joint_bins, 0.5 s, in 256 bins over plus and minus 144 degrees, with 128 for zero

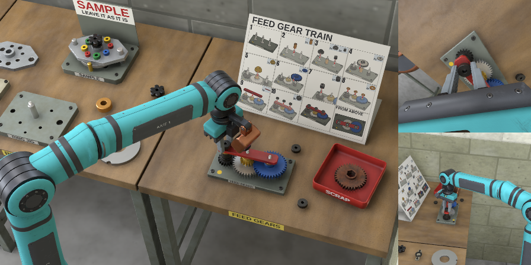R joints 35 1 100 0 79 79, 558 -344 94, 1 0 -100, 91 -40 0, 26. Camera -524 -809 1565, 57 29 -77, 36 -93 -8

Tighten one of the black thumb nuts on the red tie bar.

128 128 128 128 128 152 40
